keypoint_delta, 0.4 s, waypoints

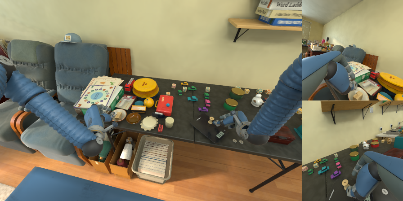R 464 676 572, -37 75 55, 83 0 55, 30, tips 27 36 198, 28 114 200, 11 70 120, -18 64 106. L -269 604 584, 24 61 76, 74 39 -55, 1, tips 27 -54 198, 30 -91 200, 11 -70 119, -19 -64 106. Camera 765, 0 66 75, 100 0 0

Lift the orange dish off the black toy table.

R500501500496499498503499503t500500500i500500500m500500500r500500500 L577525513446526489453527482t501484495i502513495m500501494r500499494
